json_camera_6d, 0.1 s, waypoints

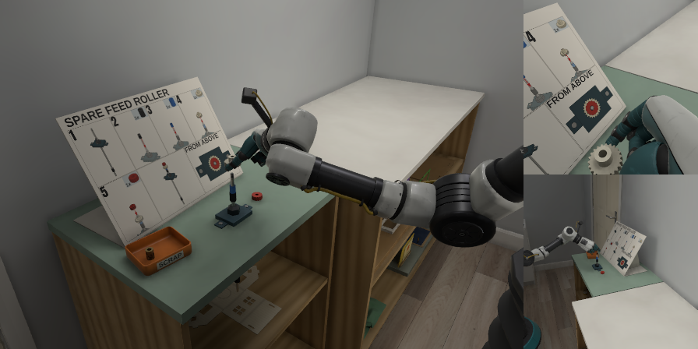R -62 -30 882, -70 54 48, 24 -45 86, 20, tips 15 22 124, 15 69 125, 6 45 63, -10 42 56, -22 41 51. Base. Camera 524, -1 -89 -46
{"arm": {"position": [-0.062, -0.030, 0.882], "rotation": [-0.676, -0.715, -0.181, 0.243, -0.447, 0.861], "gripper": 0.020, "thumb": [0.015, 0.022, 0.124], "index": [0.015, 0.069, 0.125], "middle": [0.006, 0.045, 0.063], "ring": [-0.010, 0.042, 0.056], "little": [-0.022, 0.041, 0.051]}, "base": [0.000, 0.000, 0.000]}

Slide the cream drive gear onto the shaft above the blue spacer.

{"arm": {"position": [-0.063, -0.013, 0.887], "rotation": [-0.675, -0.715, -0.180, 0.243, -0.447, 0.861], "gripper": 0.005, "thumb": [0.015, 0.037, 0.120], "index": [0.018, 0.054, 0.121], "middle": [0.006, 0.044, 0.063], "ring": [-0.010, 0.042, 0.056], "little": [-0.021, 0.041, 0.051]}, "base": [0.000, 0.000, 0.000]}
